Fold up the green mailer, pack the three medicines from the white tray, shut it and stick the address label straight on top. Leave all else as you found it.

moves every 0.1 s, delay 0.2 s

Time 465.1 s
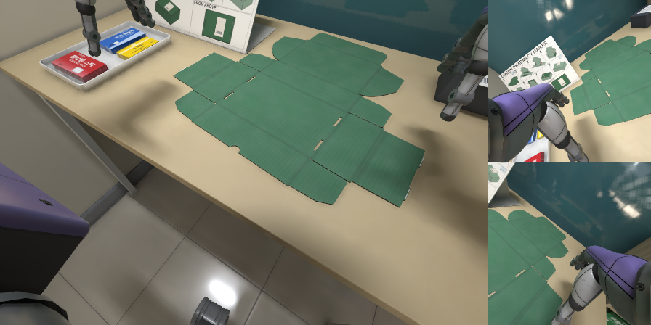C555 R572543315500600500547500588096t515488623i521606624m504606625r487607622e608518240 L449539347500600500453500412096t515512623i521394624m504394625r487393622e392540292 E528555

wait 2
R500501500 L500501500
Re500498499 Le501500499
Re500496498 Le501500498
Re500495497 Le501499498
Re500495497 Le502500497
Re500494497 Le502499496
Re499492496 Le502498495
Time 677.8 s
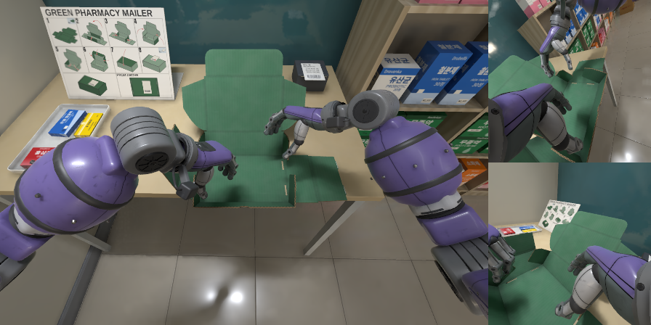C554 R522600342453587486458491590067t515506625i521588626m504588625r487589622e587583264 L488603311495600492435491424059t515490625i521416625m504416626r488416622e411579266 E500554

R512498505487529514500
R511499504487528513500 L499500500500500500500
R508499503491519509500
hold
hold
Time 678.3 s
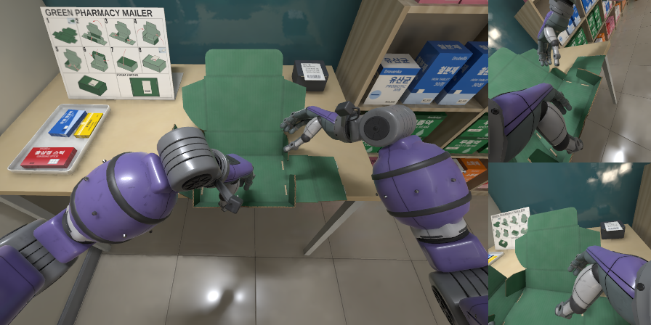C554 R528598345428570499509510599067t515506625i521588626m504588625r487589622e585589255 L495608308492599489443486419059t515490625i521416625m504416626r488416622e420584268 E500554

hold
hold
hold
L499500499
hold
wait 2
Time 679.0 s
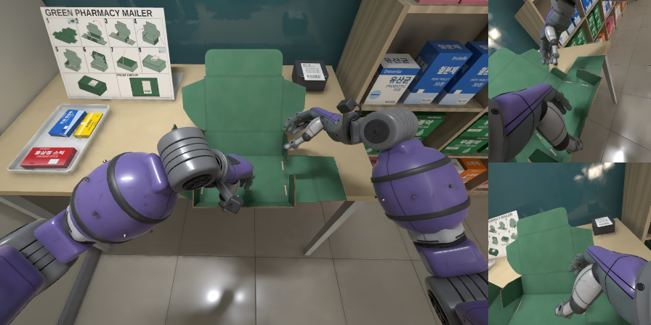C554 R529598346426567502515514598067t515506625i521588626m504588625r487589622e584590254 L495608308492599489443486419059t515490625i521416625m504416626r488416622e420584267 E500554

Rt500499500i500502500m500501500
Rt500490499i500512497m500507499r500502500
Rt499476495i500527491m500520495r500513498
Rt500467488i500534485m500530490r500528492
Rt501470484m500529488r500531488
Rt499483488i500515490r500527486
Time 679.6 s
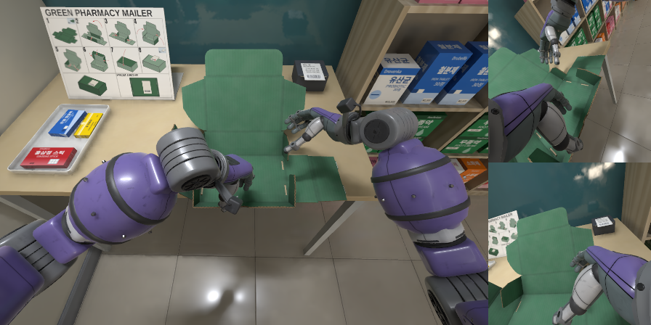C554 R529598346426567502515514598096t515488622i521608620m504602622r487598621e584590254 L495608308492599489443486419059t515490625i521416625m504416626r488416622e420584267 E500554

Rt500493493m500512492
Rt500498496r500507495
Rr500502498
R500507499t500499499
R500520498
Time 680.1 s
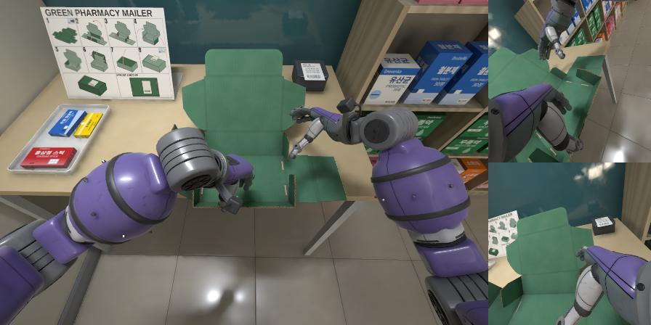C554 R529598346426567502515514598096t515464607i521629607m504630609r487630605e584590254 L495608308492599489443486419059t515490625i521416625m504416626r488416622e420584267 E500554

R499531495501500500500
R499533490502500500500
R499527488502498500500
R498514491501496500500
R497505496501495501500
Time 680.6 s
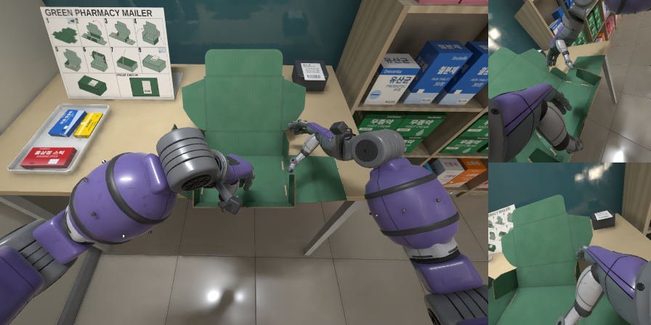C554 R528610343426567503515512598096t515464606i521629607m504630608r487631605e583592248 L495608308492599489443486419059t515490625i521416625m504416626r488416622e420584267 E500554

R496501498501495501500
R497501496500496500500
R498500491501498500500
R499501487
R500501485501500500500
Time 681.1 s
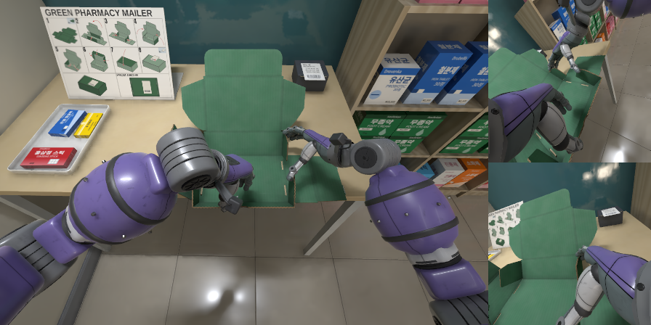C554 R527613340426567498507511599096t515464606i521629607m504630608r487631605e584592246 L495608308492599489443486419059t515490625i521416625m504416626r488416622e420584267 E500554

R500501486
R500502486
R500502486
R500503486499500500500
R500503486498500500500
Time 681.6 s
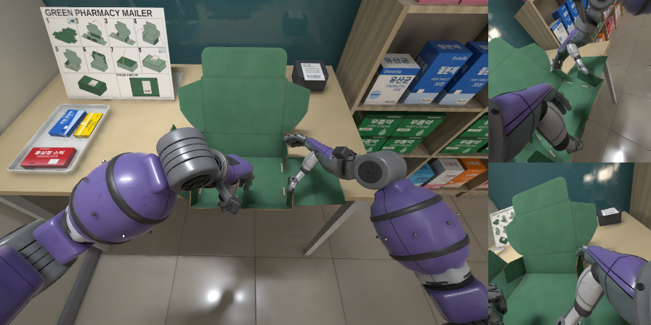C554 R527613333426567499507509599096t515464606i522631606m504630608r487631605e586593240 L495608308492599489443486419059t515490625i521416625m504416626r488416622e420584267 E500554

R500503487
R500503489498499500500i498498501
R500502494
Ri497498502
Ri497498502
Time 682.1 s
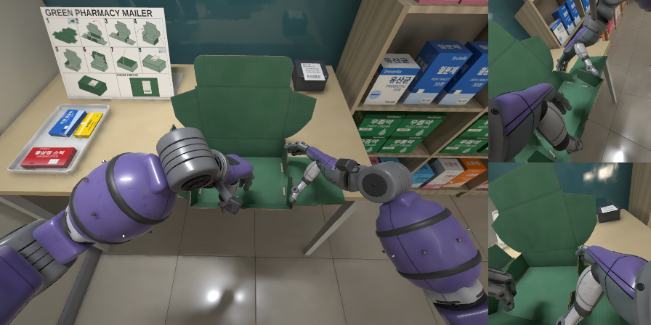C554 R527614326426567498507510599096t515464606i523631606m504630608r487631605e587593234 L495608308492599489443486419059t515490625i521416625m504416626r488416622e420584267 E500554

hold
Ri496497501
R498501499499501500500 L499507500
R496501495499502500500 L498519500500501500500
R495501493499503500500 L496530500500502500500
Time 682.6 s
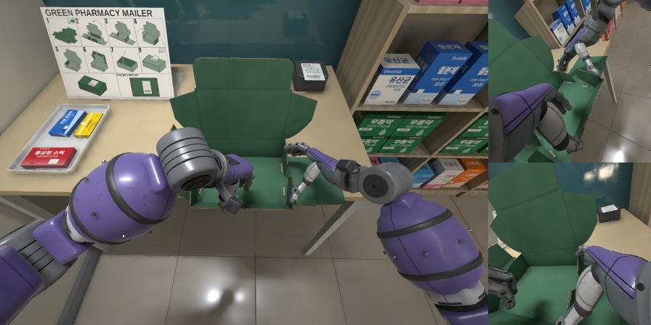C554 R527614326426567498506510599096t515464606i522630607m504630608r487631605e588593233 L495608308492599489443486419059t515490625i521416625m504416626r488416622e420584267 E500554

Ri497498502 L495533500500502500500
L496528502
L499511506
R500501500i499499501 L500499509
L500494511
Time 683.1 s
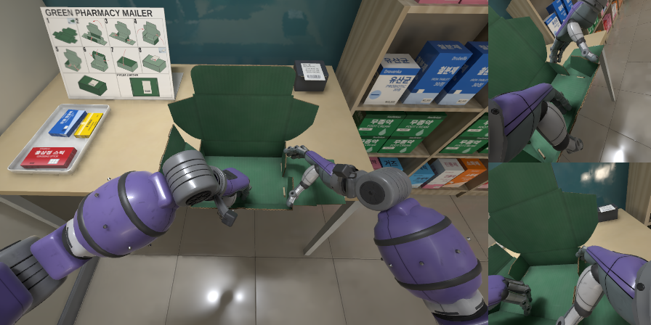C554 R526614324426567500510511599096t515464606i520629607m504630608r487631605e586594231 L494621308491599489441486421059t515490625i521416625m504416626r488416622e417586262 E500554

L500494511
Ri499499500 L500494511
Ri500499500 L501494510
L500494511
R500502500500500500500 L500495509t500500499
